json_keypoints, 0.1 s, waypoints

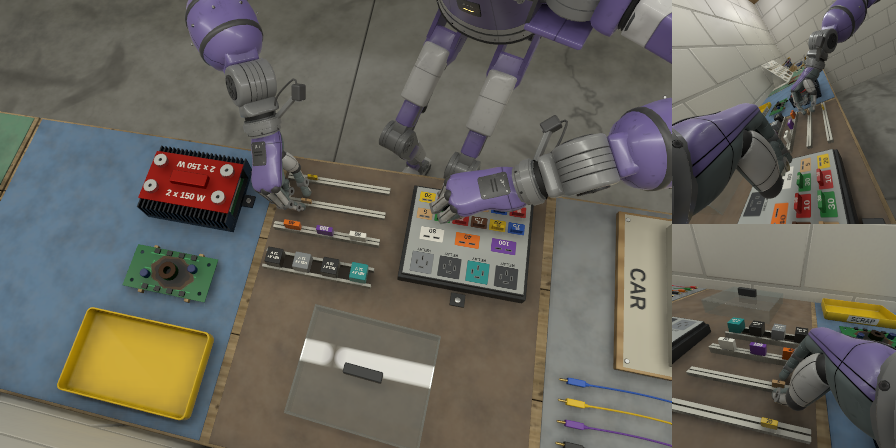R 553 -66 23, -7 48 -87, 97 24 5, 5, tips 15 32 124, 16 62 125, 7 43 74, -10 40 66. L 466 171 85, 14 -32 -94, -61 72 -34, 0, tips 21 -44 81, 17 -48 124, 6 -43 74, -10 -40 66. Base. Camera 800 255 827, -27 -28 -92, -54 84 -9
{"right": {"points": [562.1, -124.2, 127.7, 541.0, -69.4, 22.3, 565.7, -63.3, 23.6], "thumb": [15.1, 32.2, 124.0], "index": [15.7, 62.0, 125.2], "middle": [6.7, 43.4, 73.6], "ring": [-9.8, 40.4, 65.9]}, "left": {"points": [449.0, 209.1, 197.8, 460.3, 177.9, 82.0, 472.5, 163.6, 88.8], "thumb": [21.2, -44.0, 80.5], "index": [17.3, -48.3, 124.4], "middle": [6.0, -43.5, 74.4], "ring": [-9.8, -40.2, 66.3]}, "base": [0.0, 0.0, 0.000]}

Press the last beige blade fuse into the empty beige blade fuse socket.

{"right": {"points": [562.0, -123.5, 128.9, 541.3, -68.8, 23.4, 565.2, -62.8, 24.7], "thumb": [14.5, 32.7, 124.0], "index": [15.4, 61.2, 125.2], "middle": [6.6, 43.5, 72.8], "ring": [-9.7, 40.4, 65.1]}, "left": {"points": [449.2, 208.9, 197.8, 460.1, 177.9, 81.9, 472.4, 163.6, 88.6], "thumb": [21.2, -44.1, 80.6], "index": [17.2, -48.4, 124.4], "middle": [5.7, -43.4, 73.8], "ring": [-9.5, -40.0, 67.2]}, "base": [-0.2, 0.0, 0.000]}
